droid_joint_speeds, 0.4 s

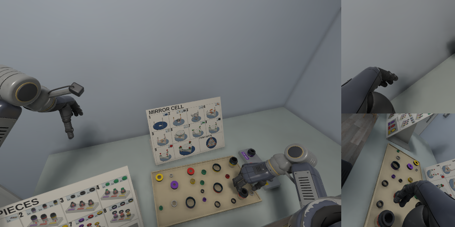R joints 98 37 -67 88 72 -106 -91, 319 -393 92, -1 0 -100, 31 95 0, 47, tips 15 16 125, 24 78 126, 7 78 125, -10 41 66, -21 39 60. L joints 39 77 -52 92 51 -98 34, 568 210 364, 0 0 -100, -100 0 0, 96, tips 15 12 123, 21 -106 124, 4 -106 125, -13 -107 122, -28 -104 102. Torso joints 684. Base. Camera 117 -21 717, 76 -19 -63, -24 -97 0

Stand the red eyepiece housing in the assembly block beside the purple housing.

[0.03, -0.05, -0.04, -0.05, -0.07, 0.05, -0.09, 0.50, 0.000, 0.000, 0.000, 0.000, 0.000, 0.000, 0.000, 0.000, 0.000, 0.000, 0.000, 0.000, 0.000, 0.000, 0.000, 0.00, 0.00, 0.00, 0.00, 0.00, 0.00, 0.00, 0.00, 0.000, 0.000, 0.000, 0.000, 0.000, 0.000, 0.000, 0.000, 0.000, 0.000, 0.000, 0.000, 0.000, 0.000, 0.000, 0.000, 0.000, 0.000, 0.000]
